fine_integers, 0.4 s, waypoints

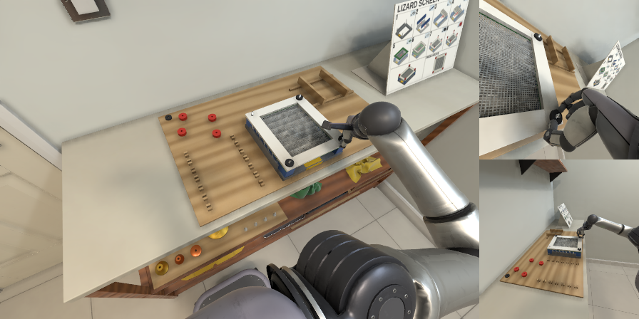R 325 -477 950, 0 0 -100, 63 -77 0, 10, tips 15 23 91, 15 54 91, 5 37 54, -8 36 48. Base. Head -27 56. Camera 113 -35 1416, 51 -25 -83, -45 -89 0
32502,-47700,94998,29590,10546,39,988,1523,2316,9063,1464,5395,9120,526,3732,5445,-834,3565,4830,0,0,0,-4636,9697

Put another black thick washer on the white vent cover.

32492,-47694,95000,29576,10568,20,845,1495,2328,9007,1468,5319,9066,526,3681,5511,-832,3568,4822,3,12,0,-4631,9695
